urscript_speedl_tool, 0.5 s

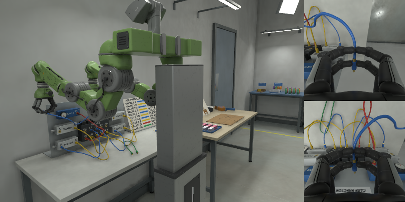R -398 249 1393, 0 100 0, -65 0 -76, 0, tips 19 -9 132, 18 7 132, -18 11 130, -18 -12 130. L -607 248 1150, 0 100 0, -64 0 -77, 0, tips 19 9 132, 18 -7 131, -18 -11 130, -18 11 130. Base. Camera 578, 0 16 99, 100 2 0

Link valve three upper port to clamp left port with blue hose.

speedl(in_tool([0.000, -0.003, 0.000, 0.00, 0.00, 0.00]), a=5) # right
rq_move(255) # right
set_thumb([0.000, 0.000, 0.000]) # right
set_index([0.000, 0.000, 0.000]) # right
set_middle([0.000, 0.000, 0.000]) # right
set_ring([0.000, 0.000, 0.000]) # right
speedl(in_tool([0.000, -0.003, -0.001, 0.00, 0.00, 0.00]), a=5) # left
rq_move(255) # left
set_thumb([0.000, 0.000, 0.000]) # left
set_index([0.000, 0.000, 0.000]) # left
set_middle([0.000, 0.000, 0.000]) # left
set_ring([0.000, 0.000, 0.000]) # left
set_base([0.000, -0.204, 0.005])
